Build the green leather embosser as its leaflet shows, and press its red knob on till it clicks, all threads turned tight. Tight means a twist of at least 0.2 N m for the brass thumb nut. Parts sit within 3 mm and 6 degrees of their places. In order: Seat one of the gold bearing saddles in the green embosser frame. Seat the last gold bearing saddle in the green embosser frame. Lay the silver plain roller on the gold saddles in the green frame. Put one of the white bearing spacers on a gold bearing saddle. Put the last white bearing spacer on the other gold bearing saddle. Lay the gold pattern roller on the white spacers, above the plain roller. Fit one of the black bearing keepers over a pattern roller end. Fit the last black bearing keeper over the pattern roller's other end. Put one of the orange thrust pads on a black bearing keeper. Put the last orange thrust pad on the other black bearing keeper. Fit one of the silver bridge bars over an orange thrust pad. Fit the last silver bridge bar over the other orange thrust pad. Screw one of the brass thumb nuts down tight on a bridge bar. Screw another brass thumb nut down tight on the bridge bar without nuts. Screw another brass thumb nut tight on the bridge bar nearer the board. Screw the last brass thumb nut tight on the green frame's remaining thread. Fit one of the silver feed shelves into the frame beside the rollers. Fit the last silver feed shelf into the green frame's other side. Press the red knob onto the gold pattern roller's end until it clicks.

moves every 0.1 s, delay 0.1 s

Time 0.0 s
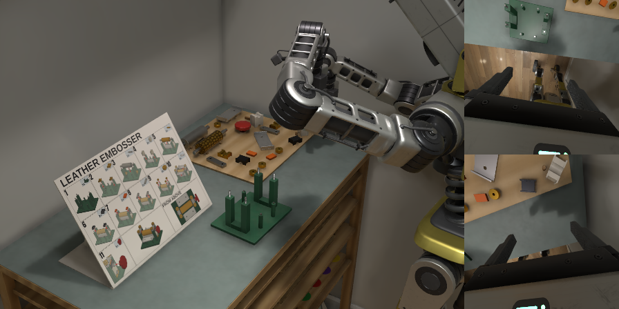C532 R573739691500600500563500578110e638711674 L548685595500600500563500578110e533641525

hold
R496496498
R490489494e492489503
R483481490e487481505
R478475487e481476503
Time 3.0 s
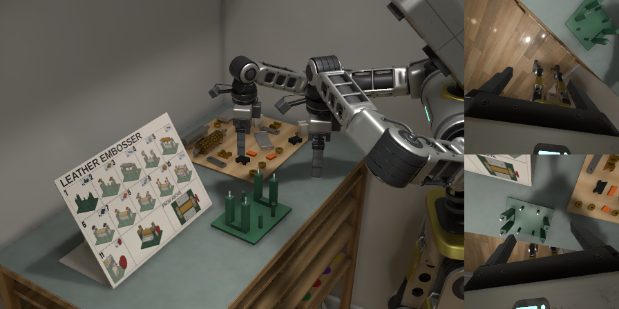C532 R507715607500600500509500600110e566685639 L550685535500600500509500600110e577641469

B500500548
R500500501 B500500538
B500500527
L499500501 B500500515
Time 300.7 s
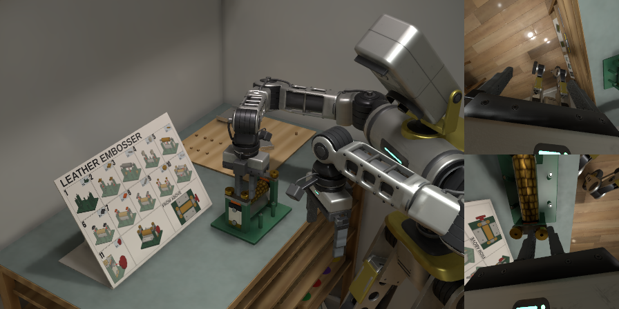C532 R510734578500600500590500457025e526694647 L548703496500600500468500595110e599660446

hold
hold
hold
R500501500500525500500
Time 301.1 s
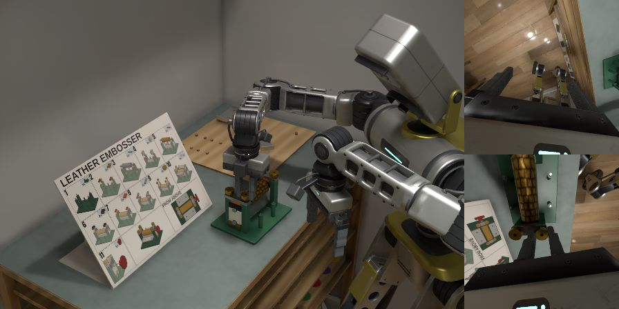C532 R510735578500600500590500457025e526694647 L548703496500600500468500595110e599660446

R500501500500549500500e500498500
R500501500500557500500
R500501500500558500500
R500501500500558500500
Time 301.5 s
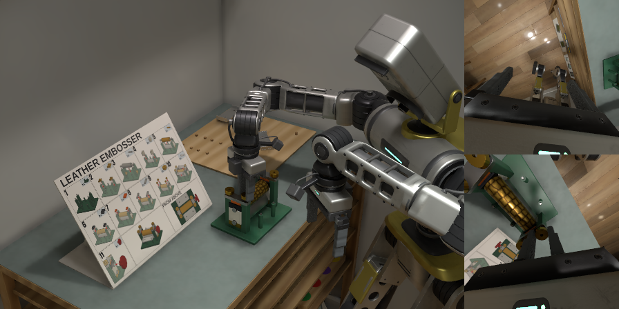C532 R510735578500600500533500405025e526694647 L548703496500600500468500595110e599660446

R499501500500558500500
R499501500500559500500e500499500
R499501500500559500500
R499501500500558500500
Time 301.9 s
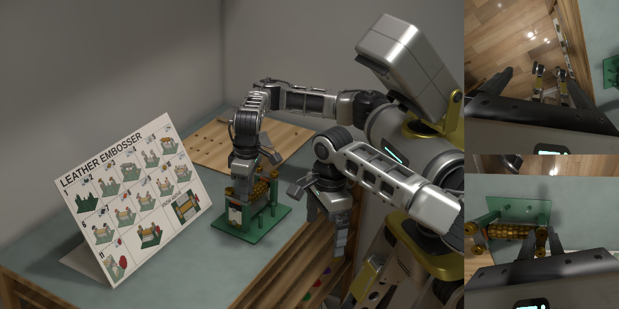C532 R510735578500600500447500415025e526694647 L548703496500600500468500595110e599659446

R499501500500558500500e500497501
R499501500500558500500
R499501500500558500500
R499501500500558500500
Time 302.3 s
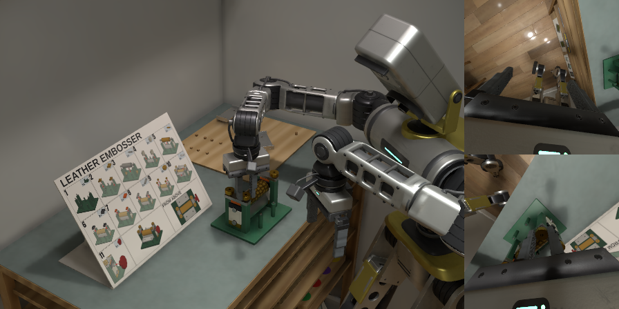C532 R510735578500600500401500486025e526693647 L548703496500600500468500595110e599660446

R499501501500559500500
R499501501500559500500
R499501501500558500500e500497500
R499501501500558500500
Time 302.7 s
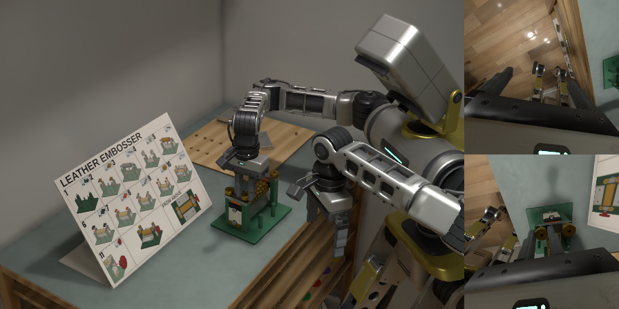C532 R509735578500600500426500568025e526693647 L548703496500600500468500595110e599660446

R499501501500558500500
R499501501500558500500
R500501501500558500500
R500501501500559500500
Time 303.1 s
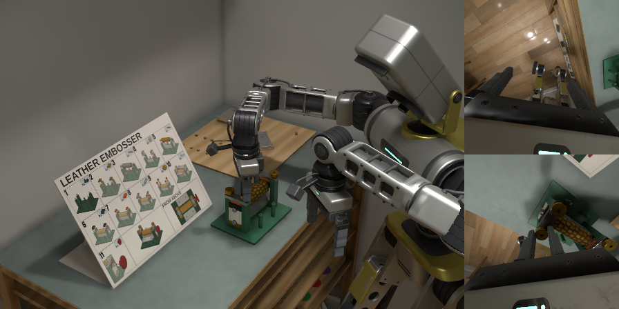C532 R509735578500600500505500600025e526694647 L548703496500600500468500595110e599660446

R500501501500559500500e501499502
R500501501500558500500
R500501501500558500500
R500501501500558500500
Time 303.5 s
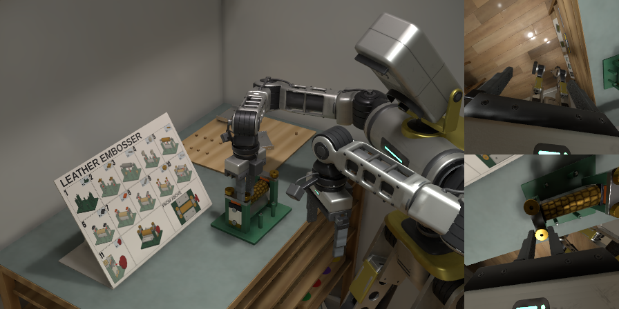C532 R509735578500600500581500559025e526694647 L548703496500600500468500595110e599659446

R500501500500554500500e500499500
R500501500500534500500
R500501500500512500500
hold
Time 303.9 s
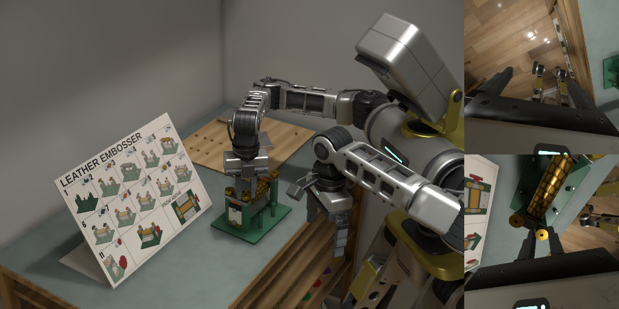C532 R510735578500600500599500511025e526694647 L548703496500600500468500595110e599659446

hold
R500501500500499500510
hold
hold
R500499500
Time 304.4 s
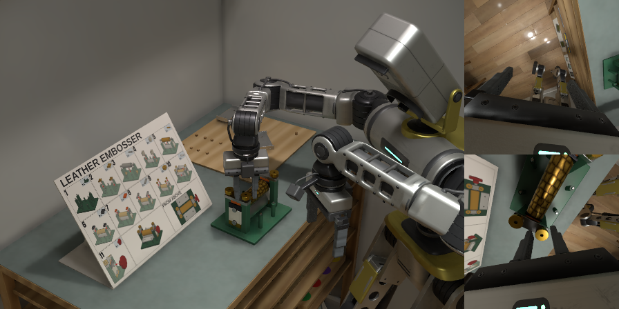C532 R509735578500600500599500511035e526694647 L548703496500600500468500595110e599659446

R500499500500496500500
R500500500500476500500
R500500500500454500500
R500500500500444500500
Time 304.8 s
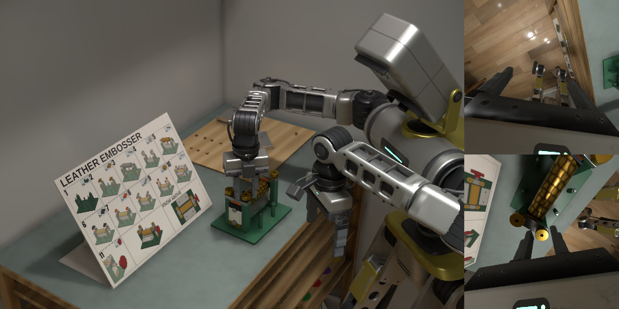C532 R509735578500600500593500536035e526694647 L548703496500600500468500595110e599659446

R500500499500442500500e500498501
R500500499500442500500
R500500500500442500500
R500500500500442500500
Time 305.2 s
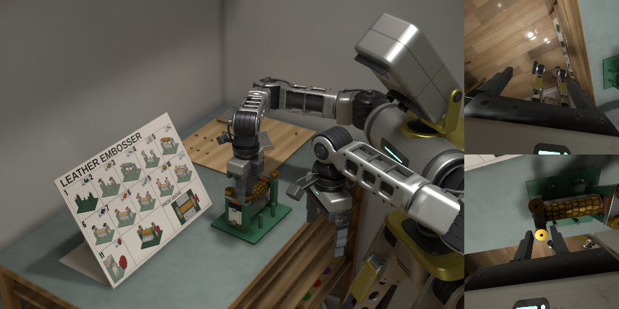C532 R509735578500600500533500595035e526694647 L548703496500600500468500595110e599659446

R500500500500442500500
R500500500500442500500e500499500
R500500500500442500500
R500500500500442500500
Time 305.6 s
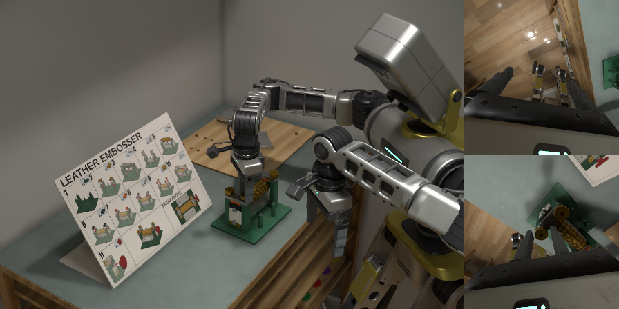C532 R509735578500600500448500585035e526694647 L548703496500600500468500595110e599659446

R500500500500441500500
R500500500500441500500e500496501
R500500500500442500500
R500500500500443500500
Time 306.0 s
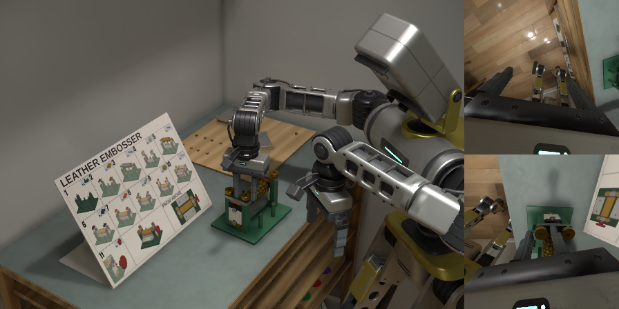C532 R509735578500600500401500513035e526693647 L548704496500600500468500595110e599660446

R500500500500442500500
R500500500500442500500
R500500500500442500500
R500500500500442500500e500498500
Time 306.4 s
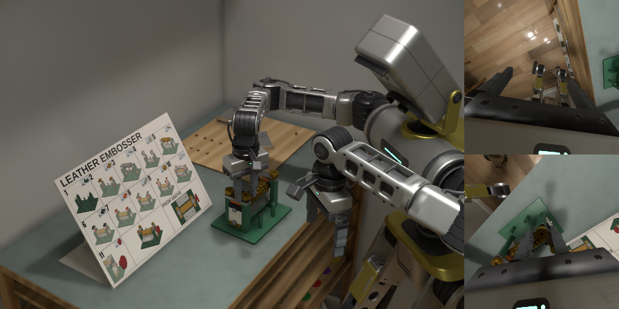C532 R510735578500600500426500433035e526694647 L548703496500600500468500595110e599660446

R500500500500442500500
R500500500500442500500
R500500500500442500500
R500500499499442500500
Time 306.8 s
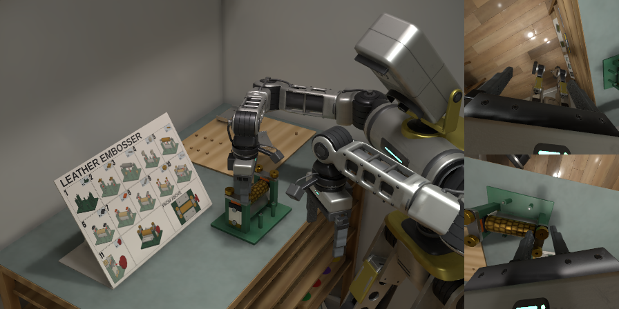C532 R510735578500600500505500400035e526694647 L548703496500600500468500595110e599660446

R500500500499442500500e500497500
R500500500500442500500
R500499500500446500500
R500500500500466500500
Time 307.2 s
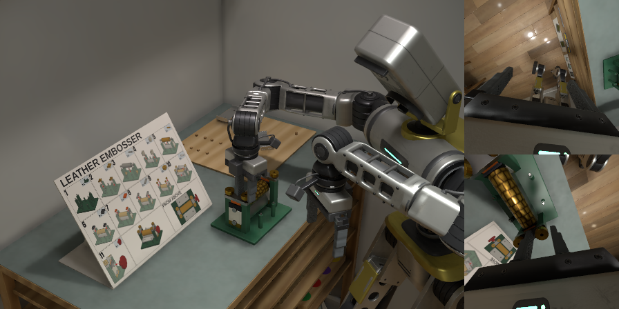C532 R510735578500600500580500440035e526694647 L548703496500600500468500595110e599660446

R500501500500488500465
hold
R500500500
hold
